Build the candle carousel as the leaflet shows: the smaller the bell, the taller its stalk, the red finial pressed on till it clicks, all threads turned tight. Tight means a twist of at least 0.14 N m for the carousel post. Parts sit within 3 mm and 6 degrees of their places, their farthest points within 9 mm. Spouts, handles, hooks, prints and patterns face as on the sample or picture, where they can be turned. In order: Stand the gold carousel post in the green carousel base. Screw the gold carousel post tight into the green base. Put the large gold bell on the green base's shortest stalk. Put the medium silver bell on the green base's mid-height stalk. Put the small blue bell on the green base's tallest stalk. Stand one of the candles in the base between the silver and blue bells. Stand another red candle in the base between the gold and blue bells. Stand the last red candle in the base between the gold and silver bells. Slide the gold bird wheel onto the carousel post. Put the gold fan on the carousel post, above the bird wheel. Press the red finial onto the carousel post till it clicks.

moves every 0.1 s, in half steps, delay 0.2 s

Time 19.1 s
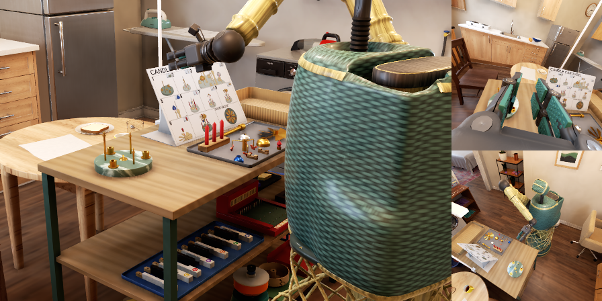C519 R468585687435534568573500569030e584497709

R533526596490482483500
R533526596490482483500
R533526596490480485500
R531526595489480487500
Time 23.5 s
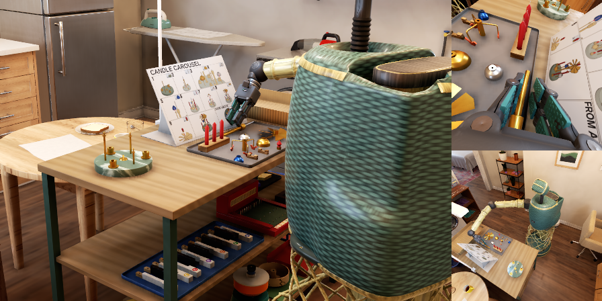C519 R510665803457571444420500560022e631597767

R499508498
R500502500
hold
hold
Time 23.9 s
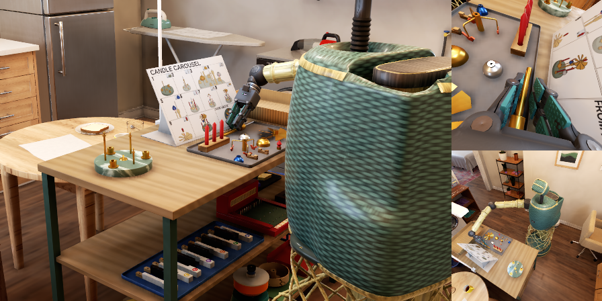C519 R510667803457571444420500560022e631598767

hold
hold
R499498498
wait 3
R503498495
R508498492
R510500492
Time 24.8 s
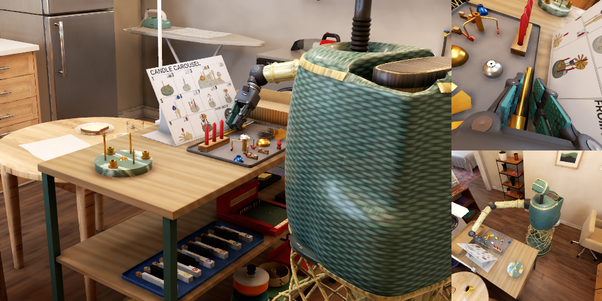C519 R511667803457571444420500560022e631598767

R507500496
R505500495
R503500495
R503502497
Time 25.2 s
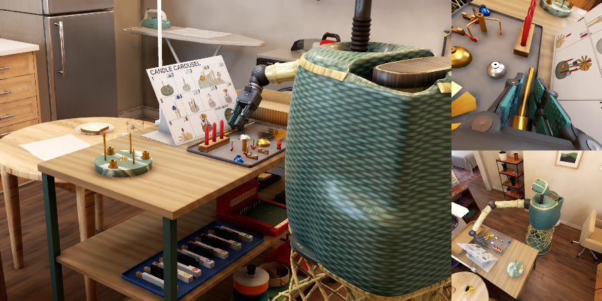C519 R512667802457571444420500560022e634598767

R501506498
R498508499
R498508499
R498506499
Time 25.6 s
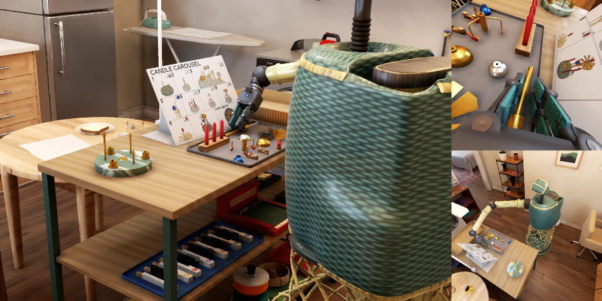C519 R513668801457571444420500560022e634598767

R501504498
hold
hold
hold
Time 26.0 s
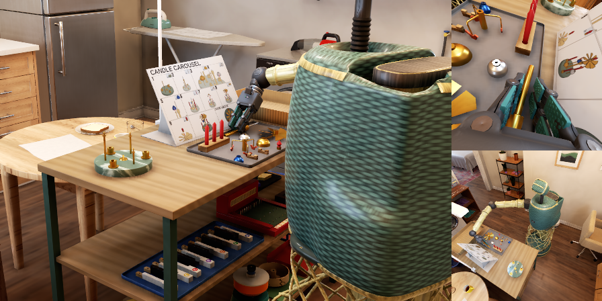C519 R513670801457571444420500560022e634599767

R498500499500500500478
hold
hold
hold
hold
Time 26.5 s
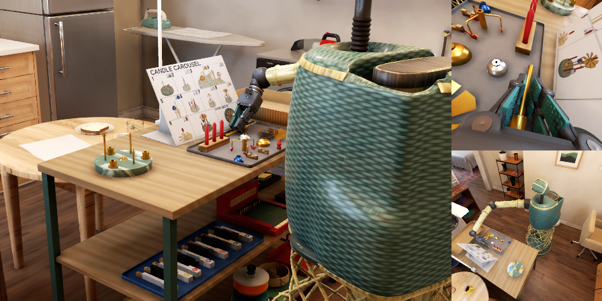C519 R513670802457571444420500560013e634599767

hold
R499496498
R499492498
R499480498
R495466495504498499500
R489446489510492501500
R482430481514488504500
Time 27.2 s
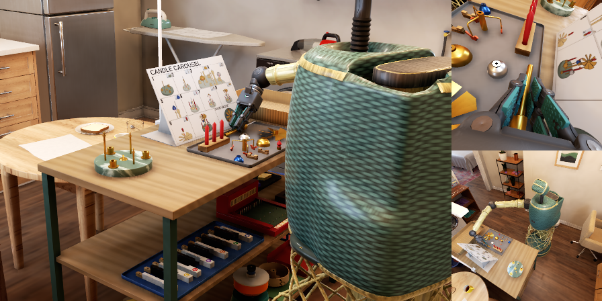C519 R513667801457571444420500560013e634597767

R477420471519484505500
R470412465524480504500
R465408462528476505500e489440495
R461410459529476508500e489436493
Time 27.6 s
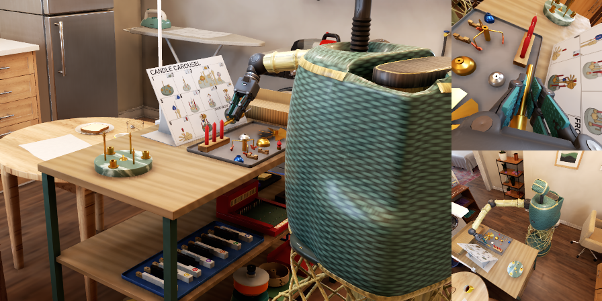C519 R508652797461576449415490552013e634587766

R460420454527476507500e487446493
R457436449527476507500
R447458441528476505500
R437474432528476505500
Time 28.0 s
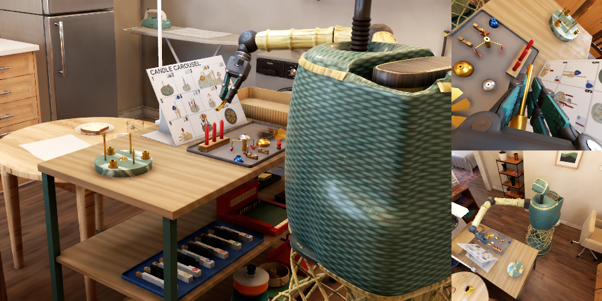C519 R500634787465585460408477532013e631576765

R433490424529478508500
R430498421529478508500
R430502420529476508500
R430502421527476507500
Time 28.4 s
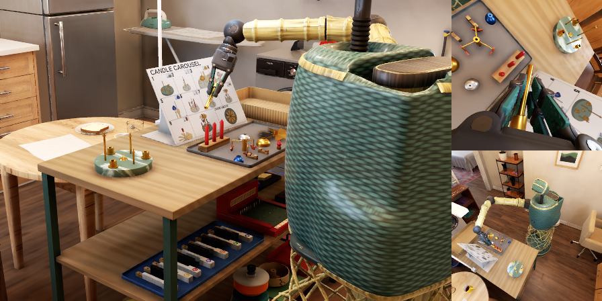C519 R486629772467590473406468509013e622569764

R430502420527476507500
R432502422529478508500
R430502421529478508500
R430502421527476507500
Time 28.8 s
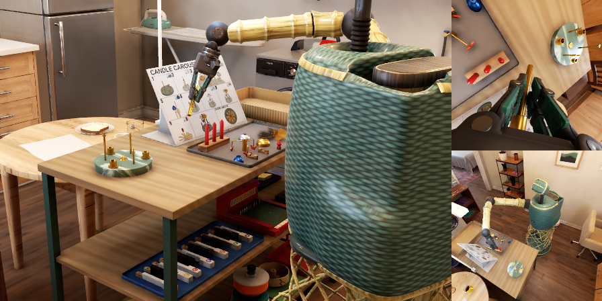C519 R471630755466593486408464484013e608562762

R430502421527476507500
R430502421529478508500
R430500421529478508500
R430500420529476508500
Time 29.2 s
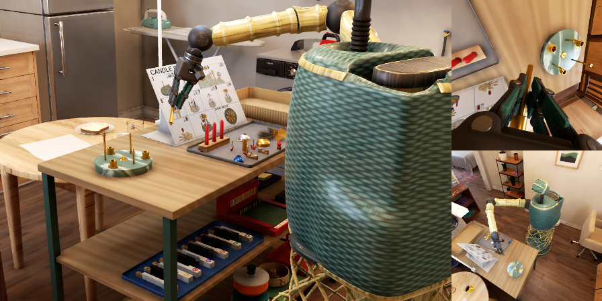C519 R455631738463593500415466461013e592556757

R432502422529476508500
R431502424529476508500
R431502424529476508500
R435504427529478508500
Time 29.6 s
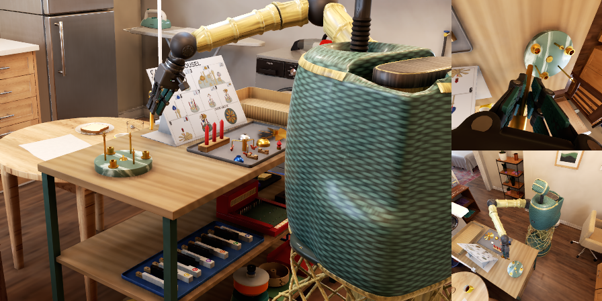C519 R439631721457589513426473439013e573549748

R444512438529478508500
R458522454527476507500
R476534475527476507500
R489540489527478507500
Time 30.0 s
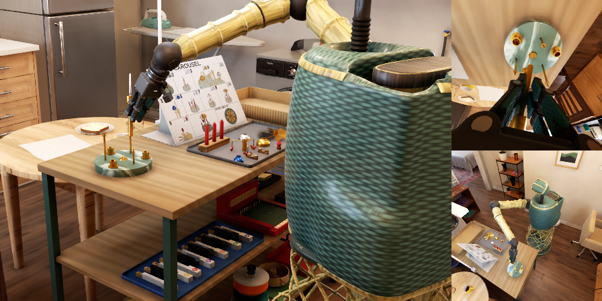C519 R426634706449583523439484422013e558545738

R497538497521482506500e485512496
R500530500515488504500e489514501
R501520502512492503500e493510502
R500510500506496502500
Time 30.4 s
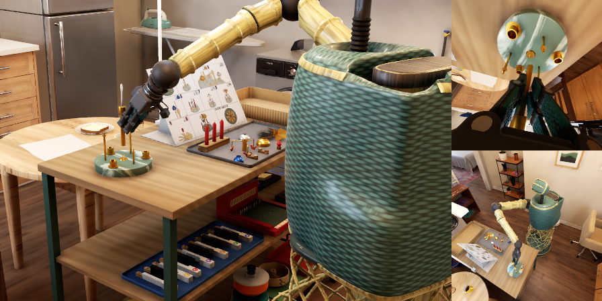C519 R423642704442576529452497412013e554547737

R501504498502498501500
R500500500
hold
hold
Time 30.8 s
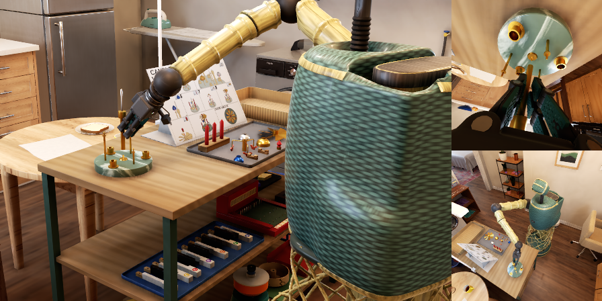C519 R423644703440574530455500411013e553547737

hold
hold
hold
R502500501
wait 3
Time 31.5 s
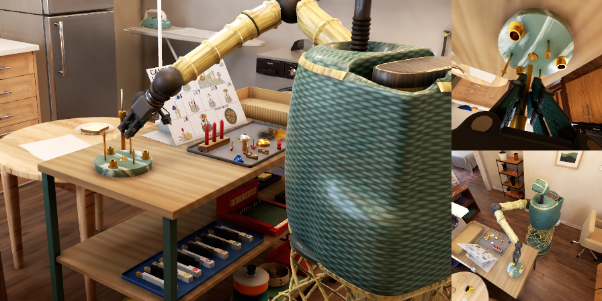C519 R423644704440574530455500411013e554547737

R498502499
R498506501
R498514501
R498518499
R501520498
R501518498
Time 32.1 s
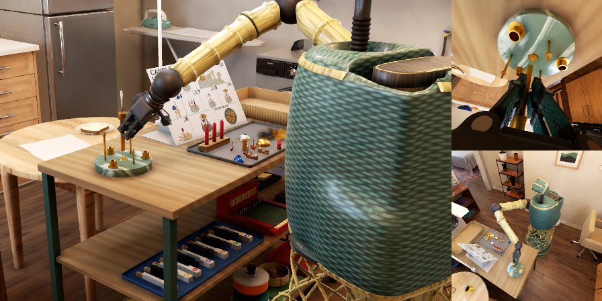C519 R423646704440574530455500411013e553549737

R500516500
R500514500
R500510500
R500504500
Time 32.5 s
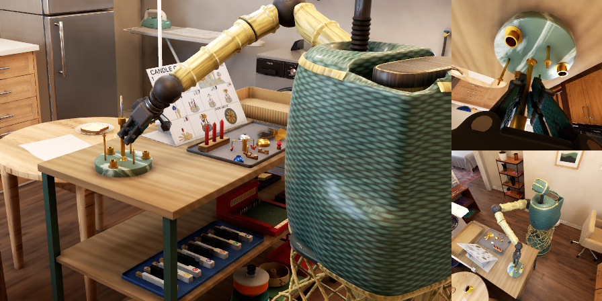C519 R423650704440574530455500411013e551551737

R500502500
hold
hold
R500502500500500500529
hold
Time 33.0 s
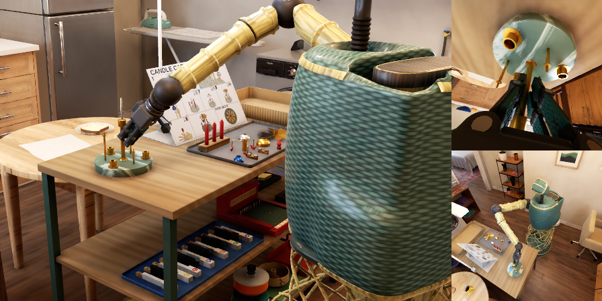C519 R423651704440574530455500411013e551552737

hold
R500500500
hold
hold
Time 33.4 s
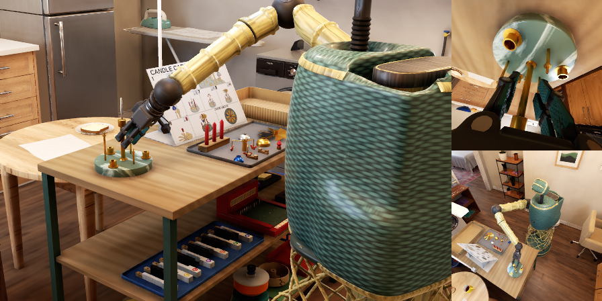C519 R423652704440574530455500411042e551552737

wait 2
R500492500499500496500
R498484501496500493500
R494470500493500486500e501480490
R493462504492500481500
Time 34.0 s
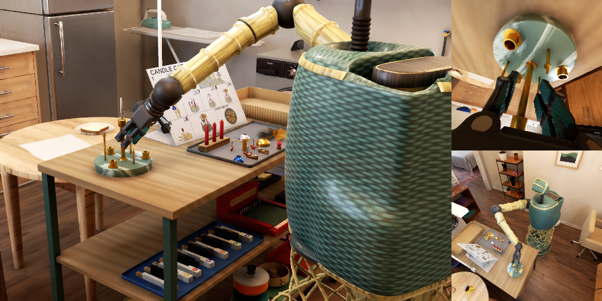C519 R423651704441575530455500411042e551550737

R490458506490500477500
R488462505487500472500
R486466505485500469500
R486472505483500469500
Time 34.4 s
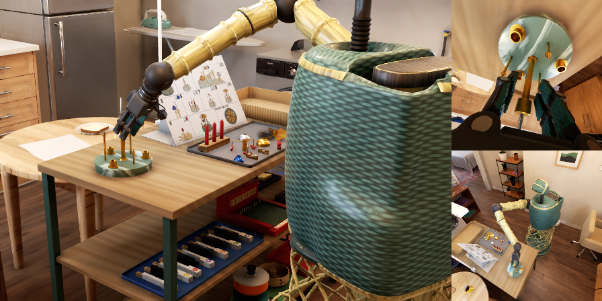C519 R421643705453585524455501411042e550546734

R488478505483500469500
R490482506483500469500
R493490502485500469500
R496498499485500469500
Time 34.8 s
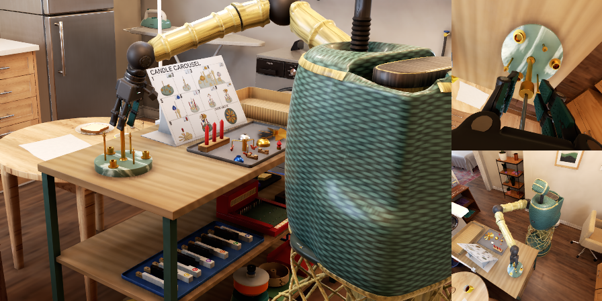C519 R419637707475596513455501411042e544551732

R498502499486502474500
R501506498489500480500
R500506500495500488500
R500506500
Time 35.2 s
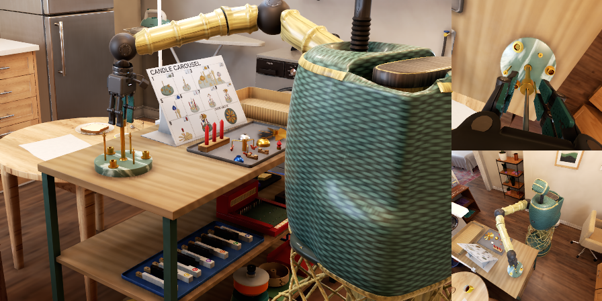C519 R418637707496600502455500411042e536558728

R500504500501500498500
hold
hold
hold
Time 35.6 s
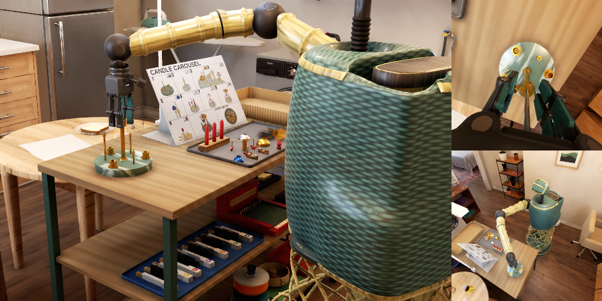C519 R418638707500600500455500411042e535559728

hold
Re501522511
Re503540519
R500502500e502554523
Re501558521
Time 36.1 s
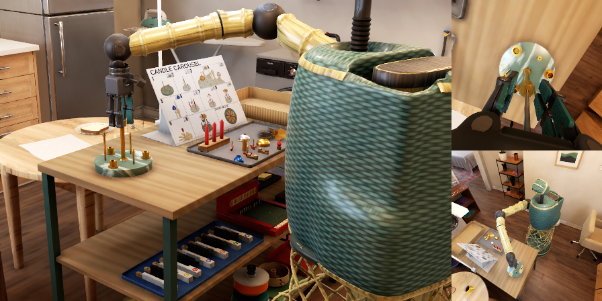C519 R418637707500600501455501411042e535563730

Re499560518
Re500562516
Re497558512
Re500544508
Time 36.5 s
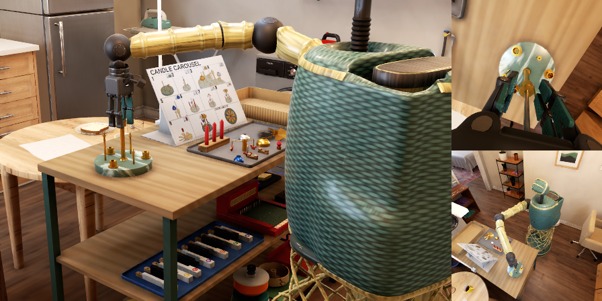C519 R418637707500600500455500411042e535576734

hold
hold
hold
hold
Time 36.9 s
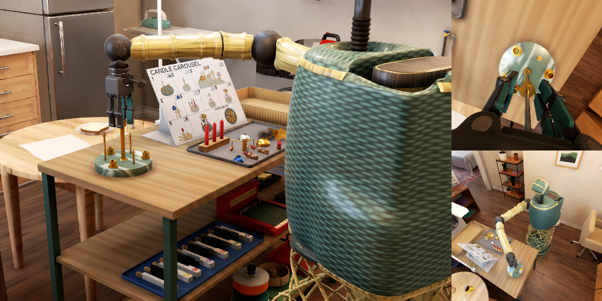C519 R418638707500600500455500411042e535582735

R500500500500500500460
R500500500500500500460
R500500500500500500460
hold
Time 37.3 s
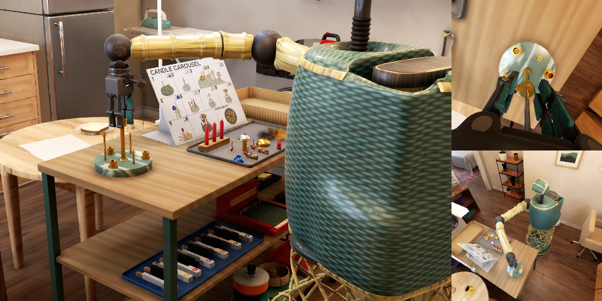C519 R418638707500600500455500411024e535582735

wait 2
R501500498500542500500
R501500498500584500500
R501500498500598500500e503448490
R501500498500602500500e502436486
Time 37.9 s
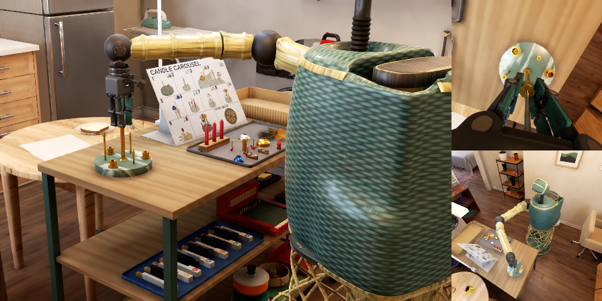C519 R418638707500600500437500422024e535581735

R501500498500602500500
R500500500500602500500
R498498499500606500500
R498498499500604500500
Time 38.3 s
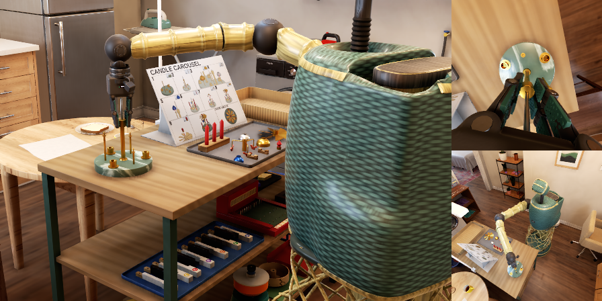C519 R418638707500600500401500488023e536571733

R498498499500604500500
R498498499500606500500
R498498499502606501500
R498498499502604501500
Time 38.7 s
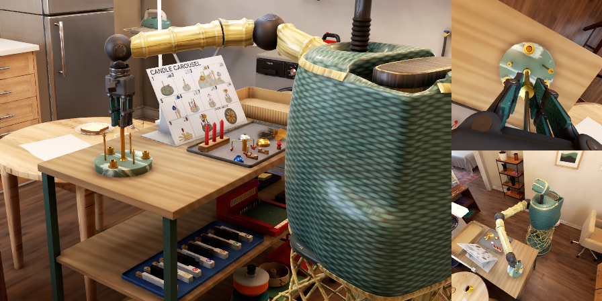C519 R418638707500600500422500563023e536567731

R498498499502604501500
R498498499501604502500
R496498499501604502500
R496498499502604501500
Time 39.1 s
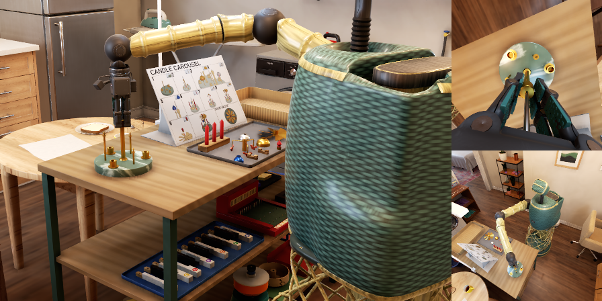C519 R419638706501600500490500599023e535562729

R496498499502606501500
R498498501502606501500
R498498501502606501500
R498498501502606501500
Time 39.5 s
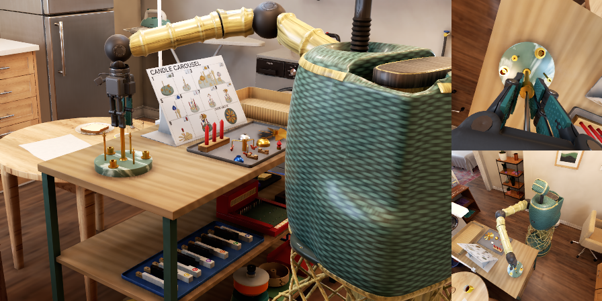C519 R418638706501600500564499577023e535556726

R498498501502604501500
R498496501502606501500
R498496501502608501500
R498496501502610501500
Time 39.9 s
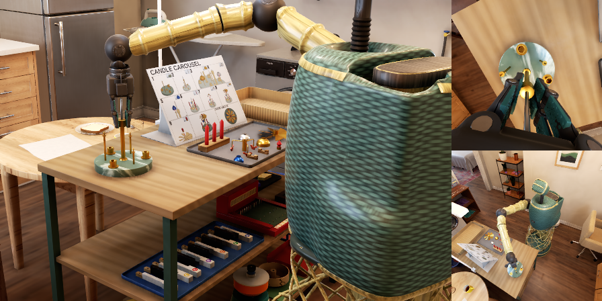C519 R418638706500600500600500508023e534550722

R498496501502602501500e492462467
R498496501502566501500
hold
hold
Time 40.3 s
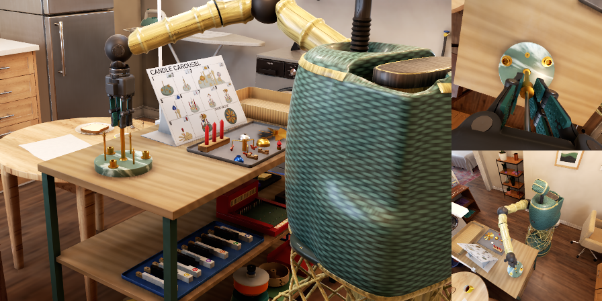C519 R418638706500600500578500437023e533544717

hold
R498496501500500500513
hold
hold
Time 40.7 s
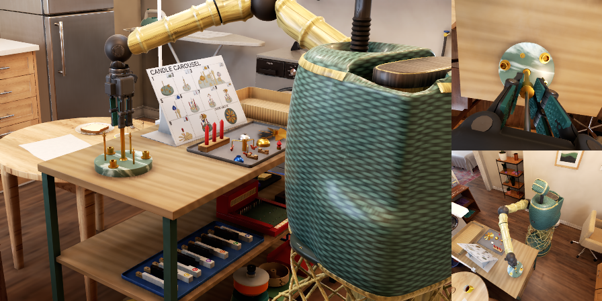C519 R418638706501600500574500433023e533544716

hold
hold
hold
R501500498500454500500
R502502499500410500500
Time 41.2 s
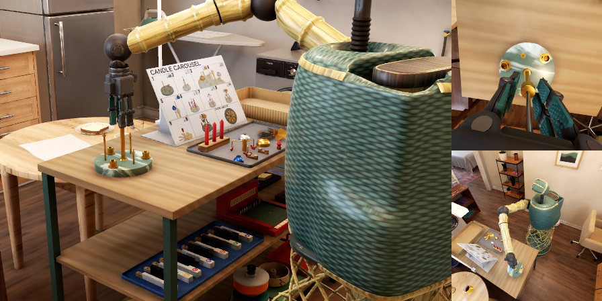C519 R418638707501600500574500433036e533544716

R502502499500394500500
R500502500500392500500
R501500498500392500500
R501500498500396500500
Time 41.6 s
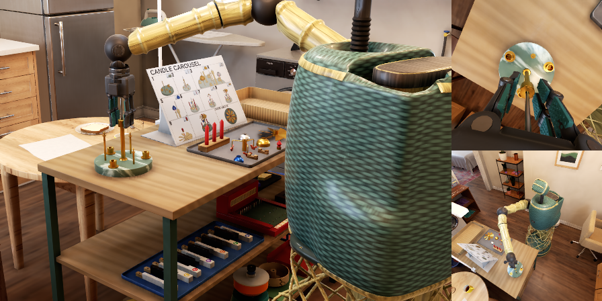C519 R418638706501600501600499491036e534550722

R500500500500396500500
R500502500500394500500
R500502500498394499500
R500500500498396499500
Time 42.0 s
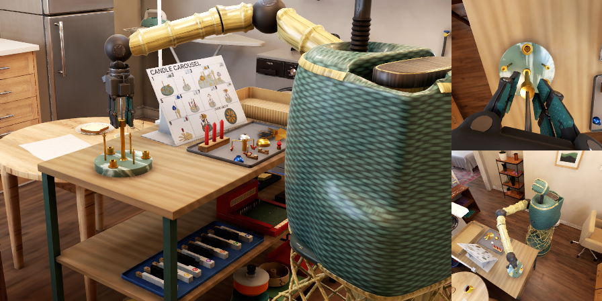C519 R418638706500600501576499565036e535557726

R500500500500396500500
R500500500500396500500
R500500500500394500500
R500500500500394500500
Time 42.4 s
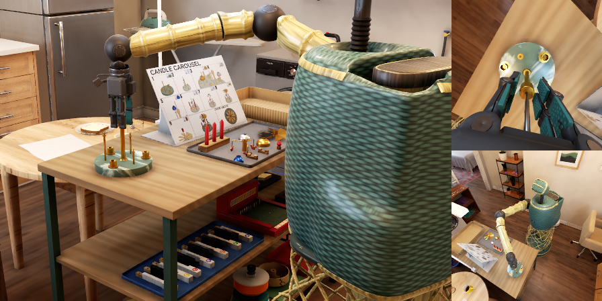C519 R418638706500600501507499600036e535563730

R500500500500394500500
R501500498500394500500
R500500500500394500500e499530510
R500498500500396500500
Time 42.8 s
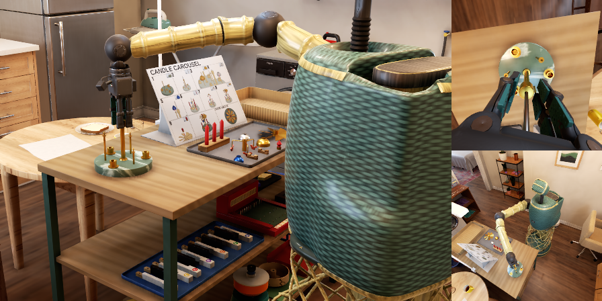C519 R418638706500600500433500574036e536568732

R500500500500398500500
R500500500500398500500
R500500500500400500500
R500500500501400498500
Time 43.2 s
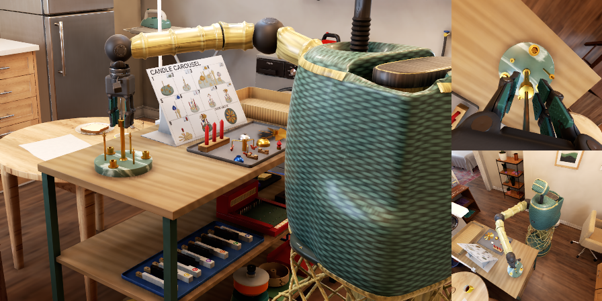C519 R418638707500600500400500505036e536573734

R500500500501400498500
R501500498500400500500
R501500498500402500500
R500500500500434500500
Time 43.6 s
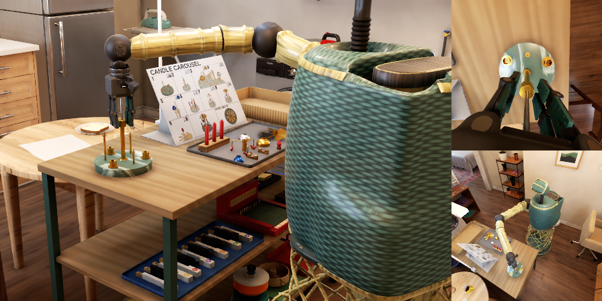C519 R418638707500600501424501435036e536577734

R500498500500474500500
hold
hold
R500500500500500500464
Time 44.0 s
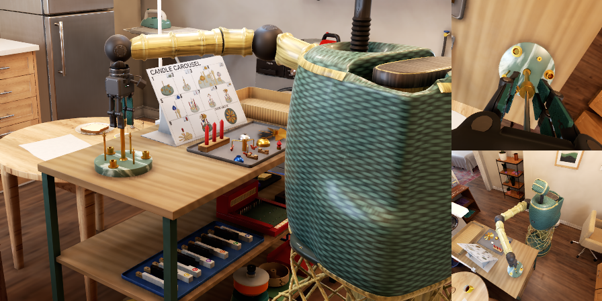C519 R418638707500600501455501411036e536578734

hold
hold
hold
hold
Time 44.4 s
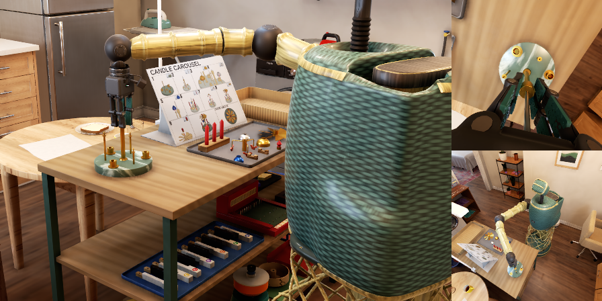C519 R418638707500600500455500411023e536578734

hold
R500500500500544500500
R500500500500586500500
R501500498500602500500e498468491
R500500500500604500500
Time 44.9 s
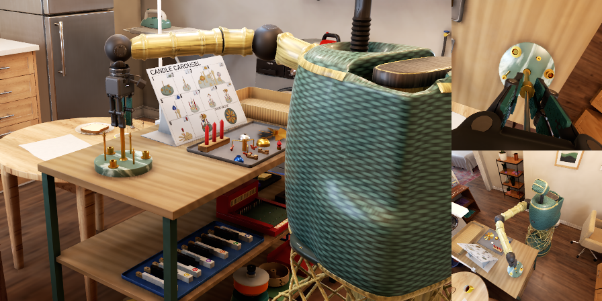C519 R418638707500600500436500423023e536576734

R500500500500604500500
R498500499501604498500
R498500499502604499500
R501500498502604501500
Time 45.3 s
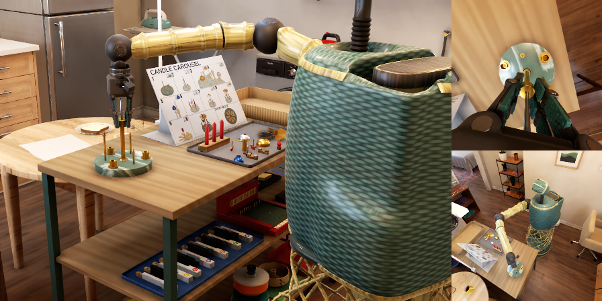C519 R418638707500600500400500490023e536571733

R500500500500604500500
R498500499500604500500
R499500498502606501500
R499500498502604501500
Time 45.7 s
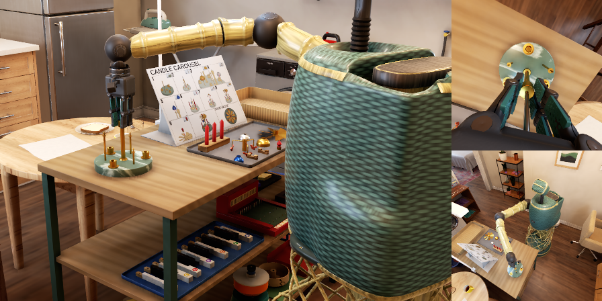C519 R418638707501600500423500564023e535566731

R498500499502604501500
R498500499502604501500
R498500499502606501500
R500500500501604502500
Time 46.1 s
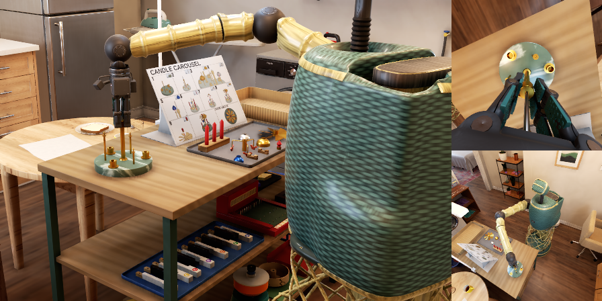C519 R418638706501600500492500600023e535561728

R500500500502604501500
R499500498502606501500
R499500498502606501500
R499500498500604500500
